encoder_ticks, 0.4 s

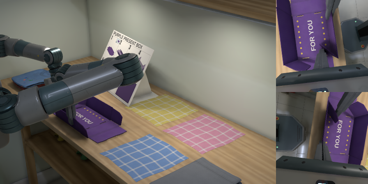R joints 108 32 -108 137 -101 64 23, 448 -62 840, 18 22 -96, 98 -12 16, 2. L joints 90 37 -90 118 -86 74 -17, 514 73 827, -3 -27 -96, -99 12 0, 0. Torso joints 564. Base. Camera -564 -1524 1754, 64 65 -41, 71 -71 -3
3272,2414,816,3611,903,2773,2313,2,3070,2468,1022,3389,1067,2894,1860,0,564,0,0,2048

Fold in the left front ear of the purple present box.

3271,2414,816,3610,904,2772,2311,1,3070,2467,1023,3391,1067,2893,1863,0,564,0,0,2048
